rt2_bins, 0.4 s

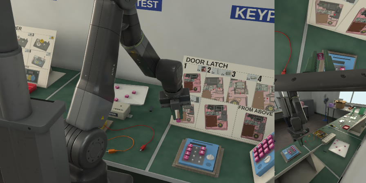R 455 -223 889, 27 -14 -95, 19 -96 20, 16. Base. Camera -589 -344 1562, 85 23 -48, 27 -96 1

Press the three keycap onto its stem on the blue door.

0 66 70 117 143 119 92 255 128 128 128
